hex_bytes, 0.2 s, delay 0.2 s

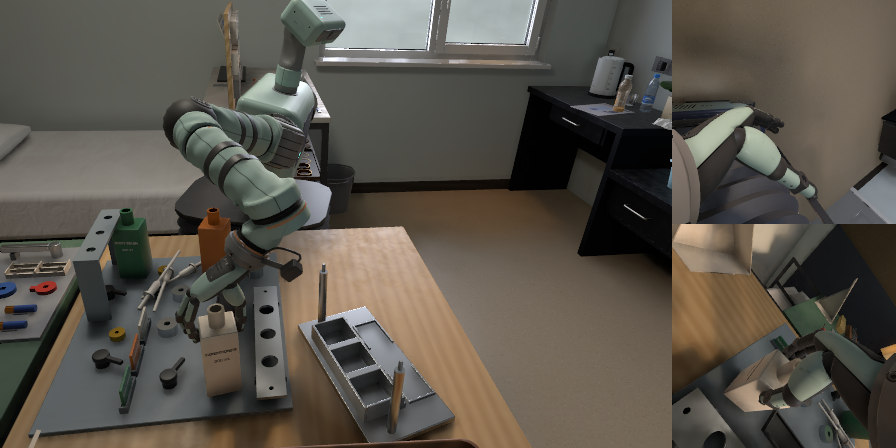R -153 473 542, 0 100 0, -94 0 -34, 47, tips 13 7 105, 18 67 105, 3 67 105. L -22 874 1536, 76 10 -64, -9 -96 -26, 81, tips 13 10 103, 18 -89 104, 3 -90 105. Base. Camera 1469, 2 47 88, 100 -4 0

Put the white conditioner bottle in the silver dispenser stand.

8097F67448037FB7C599B800800800800800800800800800800800800800800800000800800800800800800800800800800800800
